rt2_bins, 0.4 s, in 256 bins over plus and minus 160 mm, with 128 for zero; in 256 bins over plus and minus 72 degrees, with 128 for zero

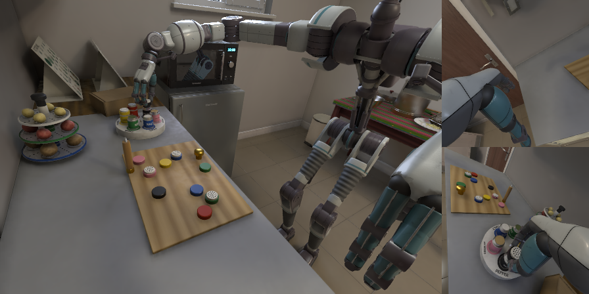R 679 -624 936, 0 0 -100, 81 58 0, 37, tips 21 31 153, 30 87 154, 6 89 154. L 721 318 1079, 0 0 -100, -100 0 0, 119, tips 22 14 152, 30 -130 154, 6 -130 154. Base. Camera 1030 312 1311, -56 -63 -53, -78 61 10

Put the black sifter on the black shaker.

0 128 127 124 128 128 128 209 128 128 128 128 128 128 128 128 128 128 128 128 128 128 128 0 128 128 128 128 128 128 128 128 128 128 128 128
